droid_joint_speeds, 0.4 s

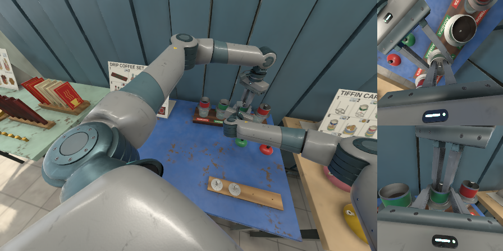R joints 82 -8 -112 86 4 -80 110, 730 219 124, 95 21 -25, 21 -98 0, 57. L joints 96 30 -102 74 98 -83 -154, 726 219 127, 0 0 -100, 30 95 0, 20. Torso joints 675. Base. Head 44 49. Camera 113 57 597, 47 46 -75, 70 -72 0

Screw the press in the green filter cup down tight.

[0.00, 0.00, 0.00, 0.00, 0.00, 0.00, 0.00, 0.62, 0.06, -0.01, -0.10, 0.02, 0.05, 0.06, 2.10, 0.85, -0.001, 0.000, 0.000, 0.000, 0.00, 0.00]
